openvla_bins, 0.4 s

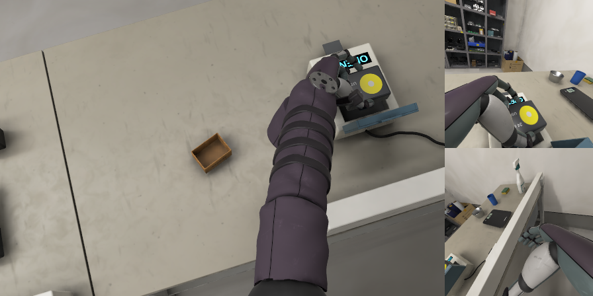R 547 126 739, -52 -28 81, 84 -33 43, 114, tips 15 -24 137, 21 109 141, 4 109 141, -13 110 136, -28 111 118. L 278 -127 966, 76 7 65, 18 94 -31, 42, tips 16 -1 140, 15 -79 140, 7 -38 65, -10 -37 57, -23 -36 52. Camera 1009, -5 -31 -95

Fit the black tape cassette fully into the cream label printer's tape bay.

128 128 128 128 128 128 255 128 128 128 128 128 128 128 128 128 128 128 128 128 128 128 129 132 130 128 128 128 61 128 128 128 128 128 128 128 128 128 128 128 128 128 128 128
